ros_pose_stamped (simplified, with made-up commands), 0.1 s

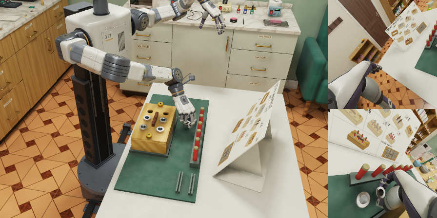R 568 0 912, -1 0 -100, 95 -30 -1, 30, tips 15 24 125, 24 69 125, 6 69 126, -10 40 66, -21 39 60. L 403 425 1193, 0 0 -100, -100 0 0, 96, tips 15 12 123, 21 -106 124, 4 -106 125, -13 -107 122, -28 -104 102. Base. Camera 1189 -981 1810, -50 64 -58, 78 62 2
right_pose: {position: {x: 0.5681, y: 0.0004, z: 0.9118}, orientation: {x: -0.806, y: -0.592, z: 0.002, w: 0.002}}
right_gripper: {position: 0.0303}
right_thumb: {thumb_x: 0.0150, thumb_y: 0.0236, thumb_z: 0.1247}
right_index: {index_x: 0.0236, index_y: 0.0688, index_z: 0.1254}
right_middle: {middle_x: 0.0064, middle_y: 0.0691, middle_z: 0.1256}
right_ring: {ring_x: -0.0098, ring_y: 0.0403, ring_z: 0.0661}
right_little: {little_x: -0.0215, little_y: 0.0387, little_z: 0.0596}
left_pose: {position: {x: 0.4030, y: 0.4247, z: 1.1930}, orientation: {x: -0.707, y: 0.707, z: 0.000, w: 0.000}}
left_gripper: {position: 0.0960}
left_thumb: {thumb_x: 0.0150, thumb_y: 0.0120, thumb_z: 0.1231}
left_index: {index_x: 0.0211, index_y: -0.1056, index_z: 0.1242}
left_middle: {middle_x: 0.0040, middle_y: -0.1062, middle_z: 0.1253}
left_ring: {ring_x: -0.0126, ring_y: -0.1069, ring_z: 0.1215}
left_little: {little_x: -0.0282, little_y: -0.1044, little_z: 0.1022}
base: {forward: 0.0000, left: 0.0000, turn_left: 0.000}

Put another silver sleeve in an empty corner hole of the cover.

right_pose: {position: {x: 0.5682, y: 0.0004, z: 0.9117}, orientation: {x: -0.806, y: -0.592, z: 0.002, w: 0.002}}
right_gripper: {position: 0.0132}
right_thumb: {thumb_x: 0.0160, thumb_y: 0.0376, thumb_z: 0.1217}
right_index: {index_x: 0.0226, index_y: 0.0628, index_z: 0.1244}
right_middle: {middle_x: 0.0064, middle_y: 0.0667, middle_z: 0.1236}
right_ring: {ring_x: -0.0098, ring_y: 0.0404, ring_z: 0.0632}
right_little: {little_x: -0.0205, little_y: 0.0387, little_z: 0.0566}
left_pose: {position: {x: 0.4028, y: 0.4246, z: 1.1928}, orientation: {x: -0.707, y: 0.707, z: 0.000, w: 0.000}}
base: {forward: -0.0001, left: 0.0002, turn_left: 0.000}
